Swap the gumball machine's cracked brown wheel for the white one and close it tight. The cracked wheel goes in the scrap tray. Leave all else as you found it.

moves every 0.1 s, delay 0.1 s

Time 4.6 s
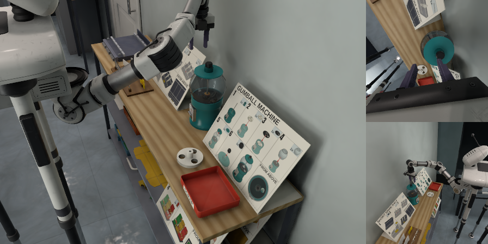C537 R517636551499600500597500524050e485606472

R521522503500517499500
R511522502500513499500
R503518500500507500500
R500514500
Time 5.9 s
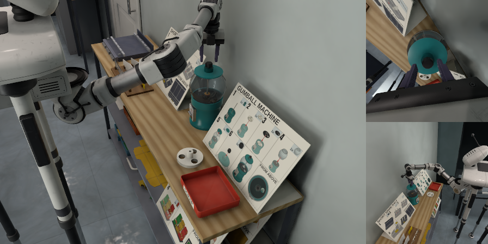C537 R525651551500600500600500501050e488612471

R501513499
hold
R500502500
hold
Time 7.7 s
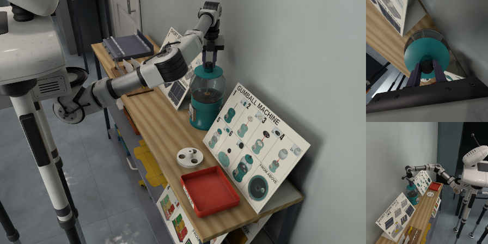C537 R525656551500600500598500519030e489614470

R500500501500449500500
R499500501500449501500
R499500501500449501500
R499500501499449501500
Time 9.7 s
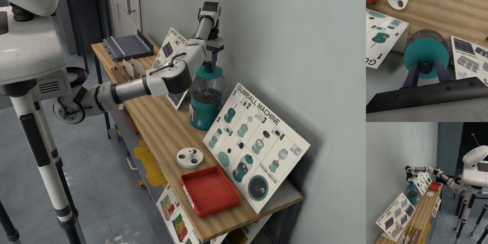C537 R525656550500600500424500565040e493624470

R500500500500555500500
R500500499500557500500
R500500500500557499500e496489497
R500500500500558499500
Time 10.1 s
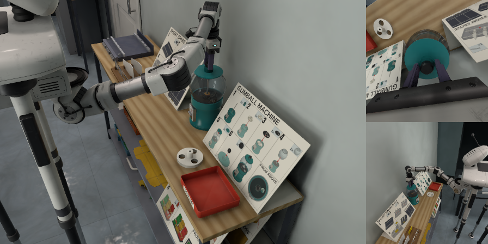C537 R525656550500600500493500600040e492621470

R500500500501558499500
R501500500501557500500
R501500500501557500500
R500500500500557500500
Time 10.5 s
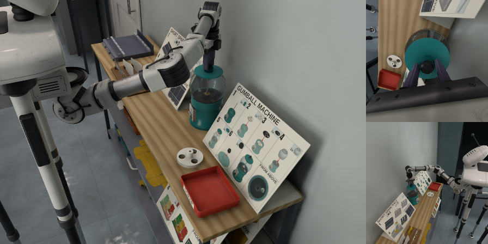C537 R525656550500600500568500573040e490617470

R500500500500558499500
R500500500500558499500
R500499500501557499500
R500499499501553500500
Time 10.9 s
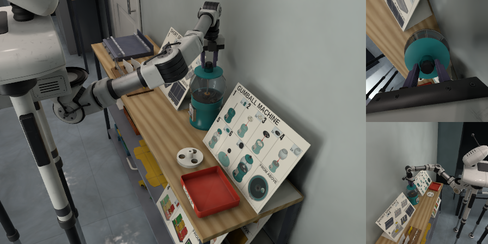C537 R525656551500600500600500501040e489613469

R500500499500535500500
hold
R500500501500502500500
R500500501500500500460
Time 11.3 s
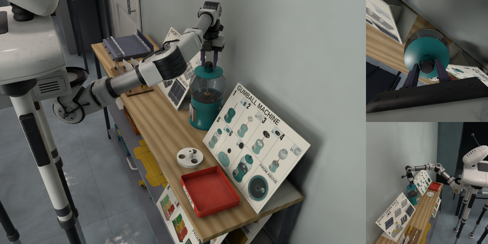C537 R525656550500600500595500470040e488612469

R500500500
hold
hold
hold
hold
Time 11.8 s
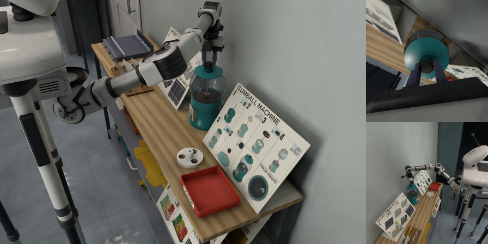C537 R525656550500600500595500470031e488612470

R500500500500496500500
R500500500500477500500
R500500500500457500500
R499500500500445501500
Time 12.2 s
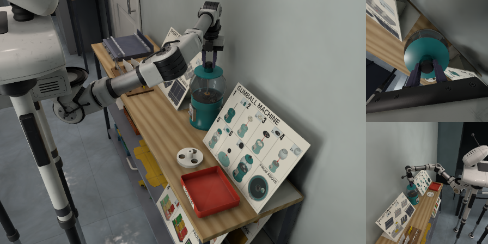C537 R525656550500600500600499510031e489613469

R499500500500443501500
R499500500499442501500
R499500500499442501500
R499500500499443501500
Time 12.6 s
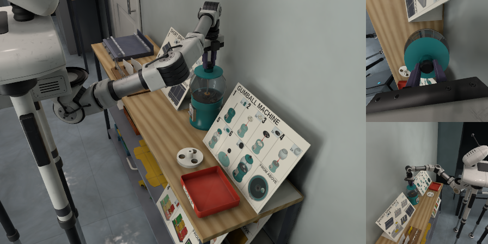C537 R525656550501600501561499579031e491618469

R499500501499443501500
R499500500499442501500
R499500500499442501500
R499500500498442501500
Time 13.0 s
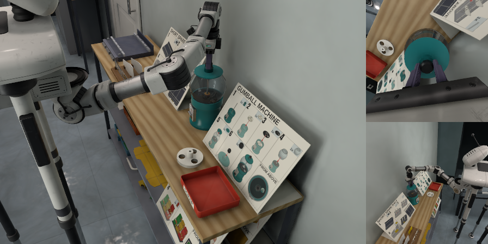C537 R525656550501600501495499600031e492621469

R499500500498443501500
R499500500498443501500
R499500500499446500510
R499500500499465500509
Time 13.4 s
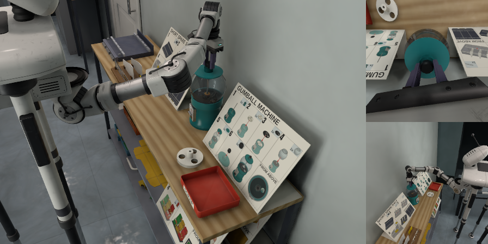C537 R525655550500600501420499560032e493624470

R499500500499486500500
hold
R500500500
R500500500500500500500
hold
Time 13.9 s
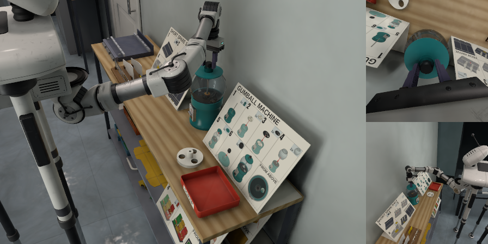C537 R525656550500600500417500556040e493624471

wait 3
R500500500500523500500
R500500500500545500500
R500500500500557499500
R500500500500557499500
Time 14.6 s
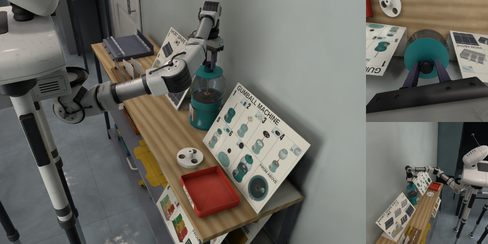C537 R525656550500600500446500584040e492623470

R500500500500557499500
R501500499501558500500
R500500499501558500500
R501500500501557500500e496489499
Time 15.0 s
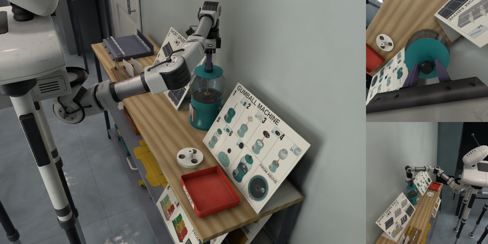C537 R525656550500600500534500594040e491620470

R500500501500557499500
R500500500500558499500
R500500500500557499500
R500500499501557500500
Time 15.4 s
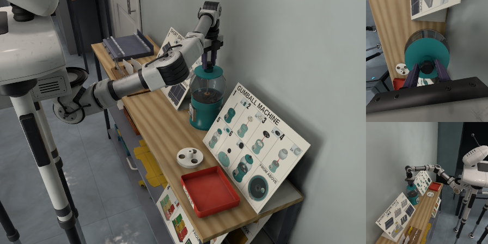C537 R525656550500600500591500540040e489615470

R500499500501557500500
R500500500500554500500
R500500500500535499500
R500500500500514499500
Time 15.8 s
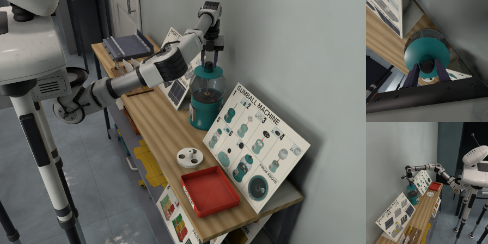C537 R525656551500600500596500472040e488612470

hold
R500500500500500500460
hold
hold
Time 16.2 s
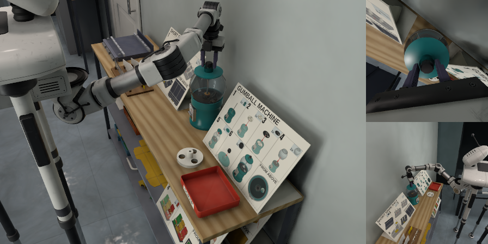C537 R525656550500600500595500470040e488612469

hold
hold
hold
R500500500500496501500
